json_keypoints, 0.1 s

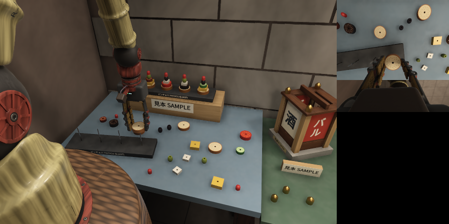R 540 108 125, 0 0 -100, 10 -99 0, 49. Base. Camera -76 -282 685, 75 32 -58, 36 -93 -5
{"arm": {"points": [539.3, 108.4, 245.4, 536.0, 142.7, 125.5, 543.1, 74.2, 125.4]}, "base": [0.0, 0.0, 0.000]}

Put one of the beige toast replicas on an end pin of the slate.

{"arm": {"points": [537.4, 107.2, 240.7, 534.1, 141.0, 120.8, 541.1, 73.7, 120.7]}, "base": [0.2, 0.0, 0.000]}
